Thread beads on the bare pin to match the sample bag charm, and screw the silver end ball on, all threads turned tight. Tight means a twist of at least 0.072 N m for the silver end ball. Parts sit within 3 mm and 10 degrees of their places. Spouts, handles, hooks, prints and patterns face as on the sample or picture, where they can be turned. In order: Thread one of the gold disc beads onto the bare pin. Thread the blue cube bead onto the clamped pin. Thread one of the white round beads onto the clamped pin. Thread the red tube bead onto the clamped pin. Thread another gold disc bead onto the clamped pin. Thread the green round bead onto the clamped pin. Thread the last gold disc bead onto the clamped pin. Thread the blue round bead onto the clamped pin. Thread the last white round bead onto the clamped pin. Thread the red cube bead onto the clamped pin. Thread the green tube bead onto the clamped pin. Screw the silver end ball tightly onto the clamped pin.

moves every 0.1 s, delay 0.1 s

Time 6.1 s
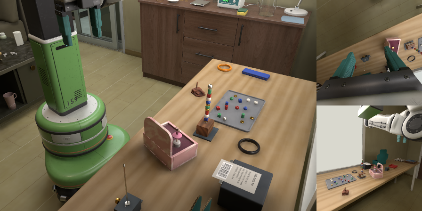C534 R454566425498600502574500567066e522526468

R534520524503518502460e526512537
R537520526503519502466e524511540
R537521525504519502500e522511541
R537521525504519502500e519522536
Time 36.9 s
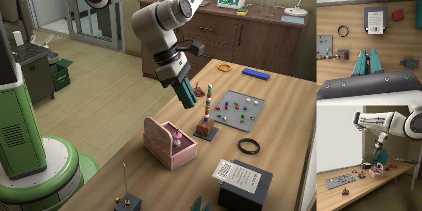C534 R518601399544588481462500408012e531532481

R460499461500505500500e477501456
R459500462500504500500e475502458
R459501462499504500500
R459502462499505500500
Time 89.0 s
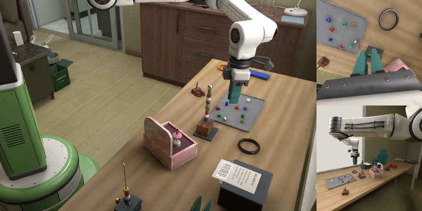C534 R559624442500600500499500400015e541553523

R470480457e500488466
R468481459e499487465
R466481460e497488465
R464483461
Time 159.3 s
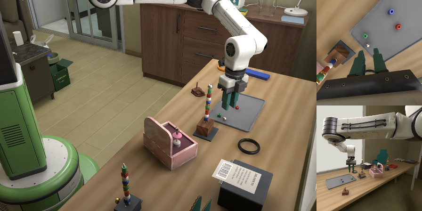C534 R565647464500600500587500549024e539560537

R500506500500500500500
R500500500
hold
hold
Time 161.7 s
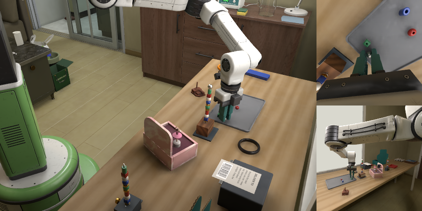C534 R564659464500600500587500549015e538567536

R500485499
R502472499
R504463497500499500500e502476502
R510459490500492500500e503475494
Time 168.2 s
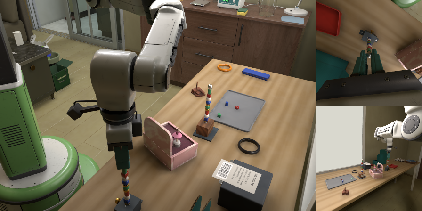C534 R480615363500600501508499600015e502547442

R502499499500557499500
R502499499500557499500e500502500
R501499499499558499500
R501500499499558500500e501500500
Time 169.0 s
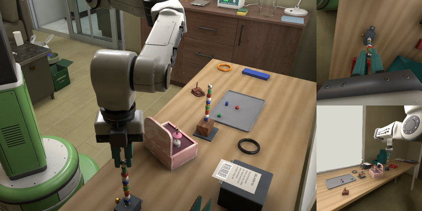C534 R480615364500600500599500483015e502549442

R501500499499557500500
R501500499500558500500e500502500
R501500499500558499500
R500500499500557499500e500500501
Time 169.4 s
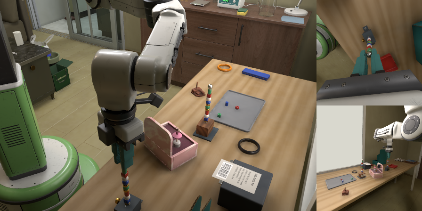C534 R480615364500600500554500416015e503550443

R500500499500557500500
R500500500500557500500e501500501
R500500500500557500500
R500500500500558500500
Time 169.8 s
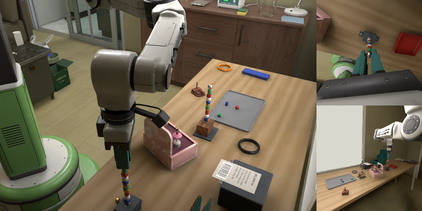C534 R480615363501600500475500403015e503550443

R500500500500558500500e501502501
R501500500500557500500
R501500500500557500500e500498500
R501500501500557500500
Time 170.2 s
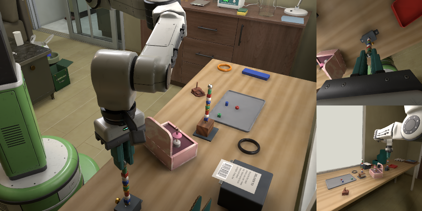C534 R480615363500600500411500454015e503551443

R501500501500554499500
R501500501500535499500
hold
hold
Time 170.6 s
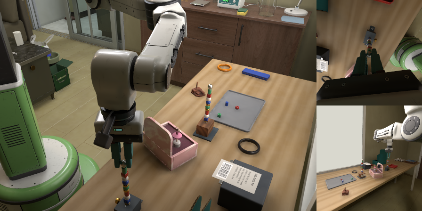C534 R480615363500600499400500504015e503551443

hold
R500500500500500500500
hold
hold
hold
R500500500500500500510
R500500500500500500507
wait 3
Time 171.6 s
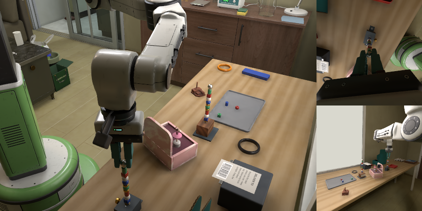C534 R480615363500600499400500504022e503552443

hold
R500499501501491500500
R501500501501470500500
R501500501500451499500e499497499
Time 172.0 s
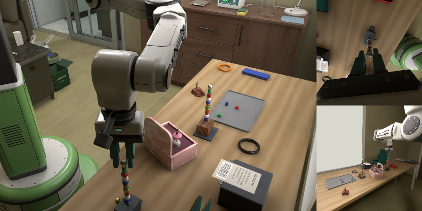C534 R480615363500600500401500485022e503552443

R501500500500443499500
R500499500500442500500
R500500500500442500500e500500501
R500500500500443500500
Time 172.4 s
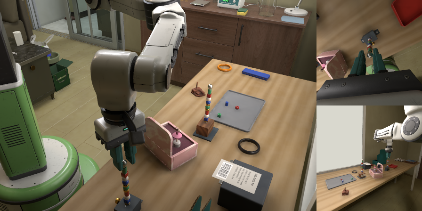C534 R481615364501600500436501423022e503551443

R499500500500443500500e499495500
R500501500500442500500
R500499500500442499500
R500500500500442500500
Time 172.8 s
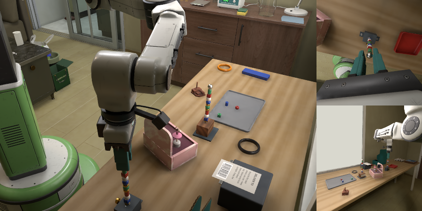C534 R481615363501600501513501401022e502551442

R500500500499442500500e501496501
R501500501500442500500
R499499500500443500500
R499501500500442500500e499499499
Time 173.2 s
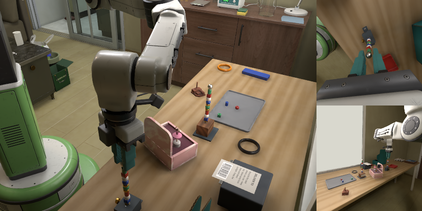C534 R481615364500600501582500443022e503550443

R500500500500442499500
R500500500500442499500
R500500500500443500500e500497501
R500500500499443500500
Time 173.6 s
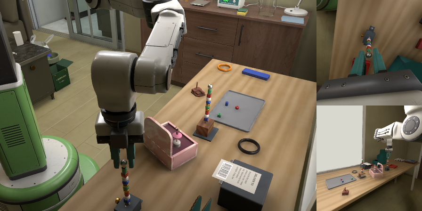C534 R480616364500600501597499523022e502549442

R500499500499442500500
R500500500500442500500e499498499
R500500500500442500500
R500499500500442500500
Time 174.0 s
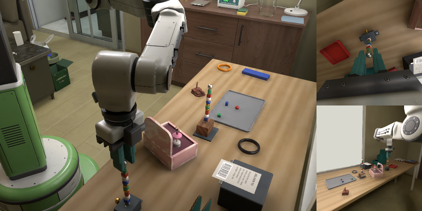C534 R481616364500600501548499588022e502548442

R500500501500442500500e501496502
R500500500500442500500
R499500500499443499500
R500501500500443500500e500497501
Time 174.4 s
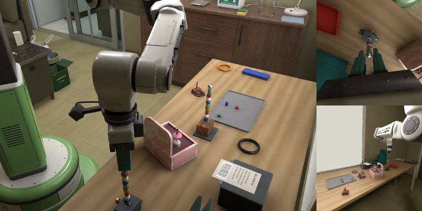C534 R481616363500600500467500594022e502547442

R500500500500442500500
R500499500500450500500
R500499500500472500500
hold
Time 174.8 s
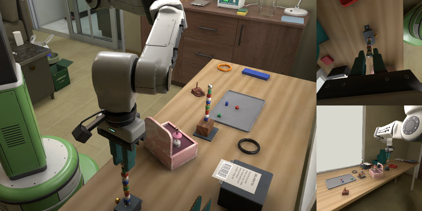C534 R481616364500600501411500546022e502547442

hold
R499500500500500500488
hold
R500500500
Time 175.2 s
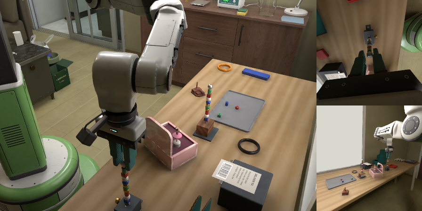C534 R480616364500600501411500545018e502547442

hold
hold
hold
R501500500499509499500
R501500500499530500500e501499500
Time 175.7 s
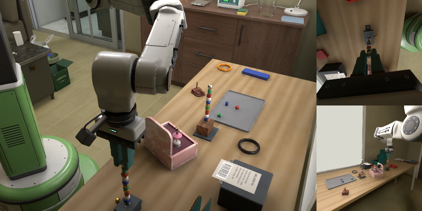C534 R480616364500600500413500549015e502547442

R501500500500549500500
R501500500500557500500
R501500500500558500500e501502501
R501499500500557500500
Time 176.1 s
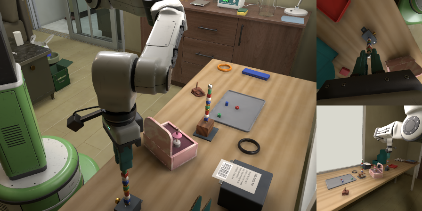C534 R480616364500600500470500596015e503548443

R501499500500557499500
R501499500500558499500e500501500
R501499500501558500500
R501499501501558500500
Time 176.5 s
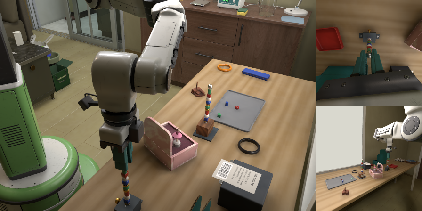C534 R480616363500600500560500580015e502549442

R501499501500558500500e500500499
R501499501500557500500
R501499501500557499500
R501499501500558499500e500501499
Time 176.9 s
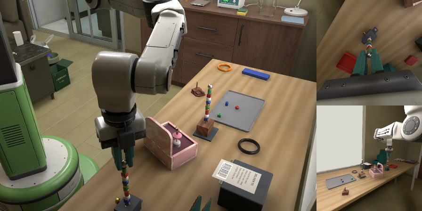C534 R480616363500600500599500510015e503550443

R501499501501558500500
R501499501501558500500e500498501
R501499501500558500500
R502499501500558499500
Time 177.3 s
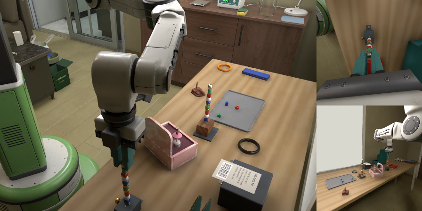C534 R480616363500600500580500441015e503550443

R502499501500557499500e500501499
R502499501500557499500
R502499501500558500500
R502499501500558500500e500500499
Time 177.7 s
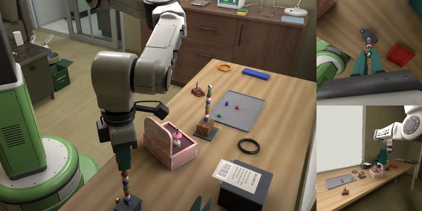C534 R480616363500600500510500401015e503552443

R502499500500557499500
R502499500500557499500
R502499500500558499500e500500500
R502499500500558500500
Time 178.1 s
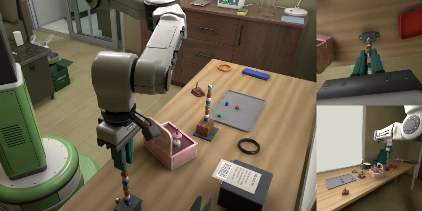C534 R480616364500600500433500426015e503552443

R502499500500558500500
R502499500500557499500e500499501
R502499500500549499500
R501499500500528499500
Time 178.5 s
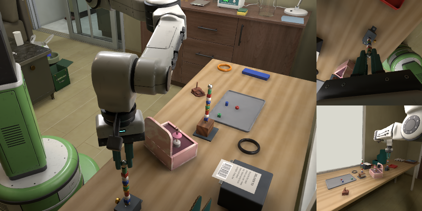C534 R480616364500600500400500501015e503552443

R501499500500509500500
hold
hold
R500500500500500500500
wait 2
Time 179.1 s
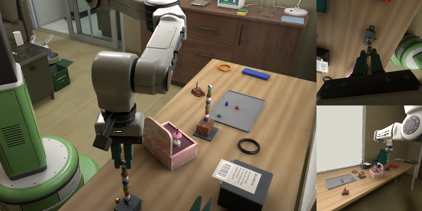C534 R480616364500600500400500504015e503553443

hold
R500500500500500500500
hold
hold
hold
R500500500500500500510
R500500500500500500507
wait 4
